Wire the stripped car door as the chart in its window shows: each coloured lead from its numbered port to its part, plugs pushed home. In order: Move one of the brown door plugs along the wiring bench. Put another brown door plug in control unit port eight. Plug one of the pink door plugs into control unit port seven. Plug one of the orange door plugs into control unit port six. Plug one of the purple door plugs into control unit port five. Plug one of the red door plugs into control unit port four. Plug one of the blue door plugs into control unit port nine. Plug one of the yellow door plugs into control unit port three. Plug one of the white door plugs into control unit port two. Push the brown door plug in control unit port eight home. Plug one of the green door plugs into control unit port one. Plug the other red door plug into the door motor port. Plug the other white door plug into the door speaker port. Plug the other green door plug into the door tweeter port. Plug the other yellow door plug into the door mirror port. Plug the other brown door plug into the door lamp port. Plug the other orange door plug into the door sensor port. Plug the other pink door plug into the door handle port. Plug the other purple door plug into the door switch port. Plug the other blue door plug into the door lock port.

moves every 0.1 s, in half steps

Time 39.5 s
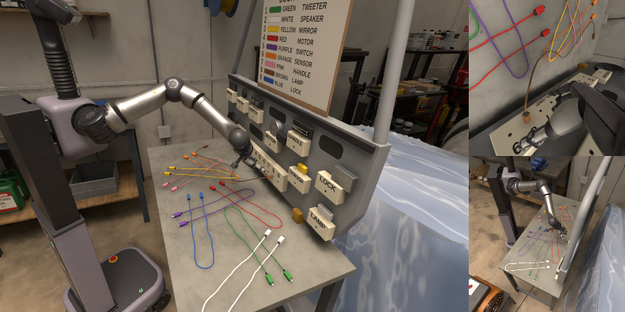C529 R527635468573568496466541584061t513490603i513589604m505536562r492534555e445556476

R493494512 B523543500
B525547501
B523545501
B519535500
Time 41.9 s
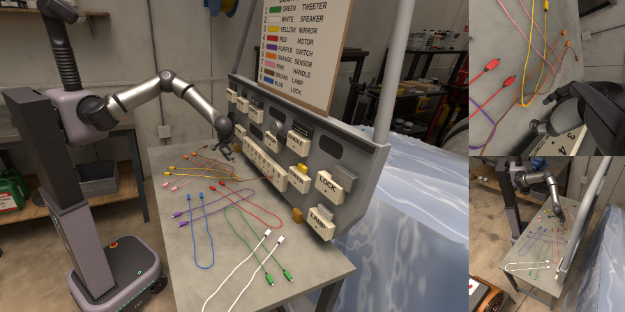C529 R497639490546589492453532583021t513516605i513562605m506536562r492534555e432555504

R422516487488498542500t500503500
R420516486487496545500t500504499i500495499
R418516487485496545500t501513497i502486497m500500498r500500498
R415518485484494548500t500504499i500497499m500500501r500500501
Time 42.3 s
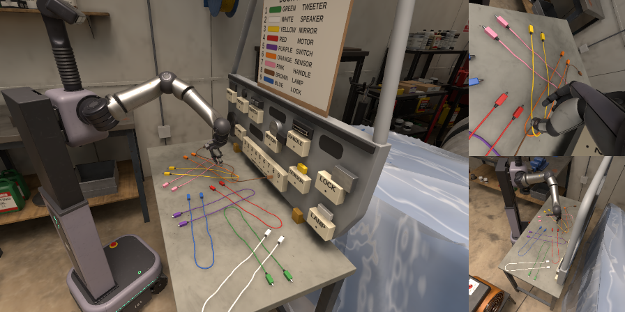C529 R483642488522596486445525580012t513521604i513555604m506536561r492534555e432558506

R416518487483494546500t499498501i499504501r500500501
R420518486483494544500
R422518487482494542500t500496501
R427518488482492540500t500498500
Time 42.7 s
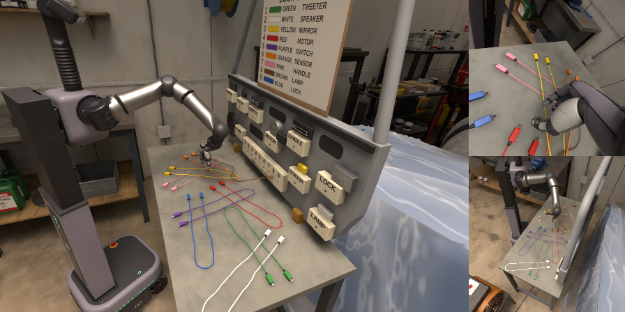C529 R469645485498597476437517576015t512520605i513559605m506536563r492534556e431562509

R427518488482492540500
R427516488482490540500
R427518488481490538500
R427518490479490539500
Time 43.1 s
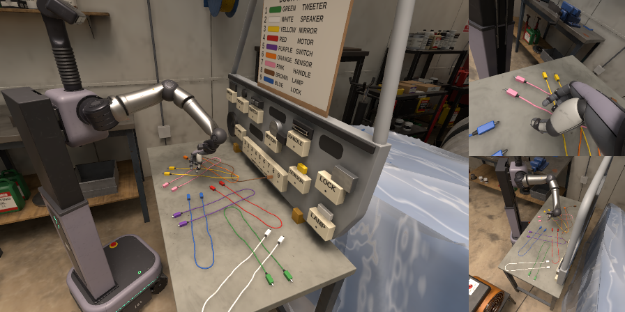C529 R457648483478591466430509571016t512519604i513559605m506537563r492534556e430568513

R427520490479490537500
R429526490478488535500
R433536491480488532500
R450550492484492525500
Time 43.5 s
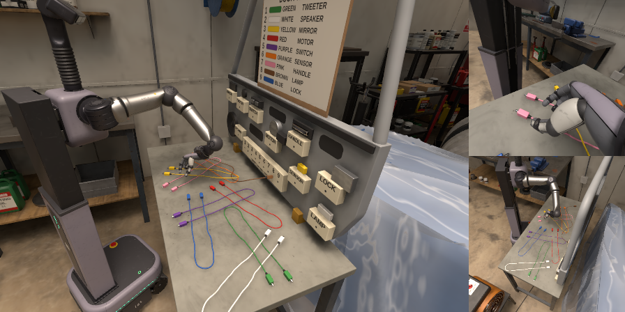C529 R445652481463580453424503565017t512519604i513559605m506537563r492534556e428575517

R466562497490494515500
R483560498496498507500
R491546498
R496526499
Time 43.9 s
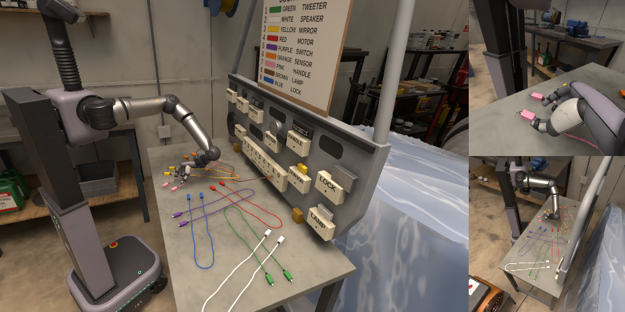C529 R440662481458575449422500563017t512519604i513559605m506537563r492534556e429584516

hold
hold
hold
R494506493499498496500
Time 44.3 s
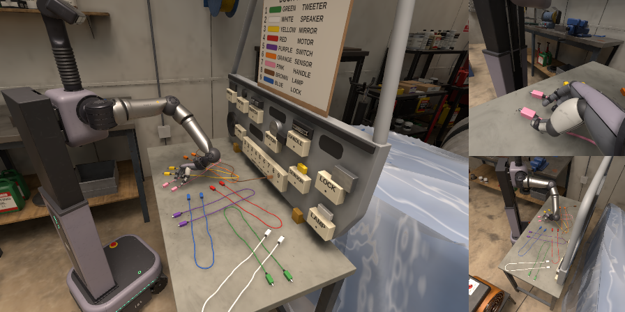C529 R440663480458575449423500563017t512519604i513559605m506537563r492534556e429585516

R488514487498498494500
R482524480498496494500
R480530478498496494500
R483526484
